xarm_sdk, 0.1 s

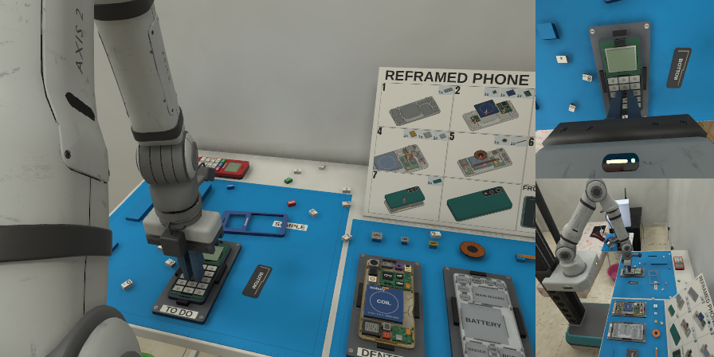R 413 116 32, 1 1 -100, 2 -100 0, 8. Camera 0 -168 518, 80 27 -54, 29 -96 -6
arm.set_servo_cartesian([412.5, 116.1, 31.7, -179.7, -0.7, 1.2])
arm.set_gripper_position(62)

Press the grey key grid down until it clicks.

arm.set_servo_cartesian([412.5, 116.1, 24.0, -179.7, -0.6, 1.2])
arm.set_gripper_position(70)
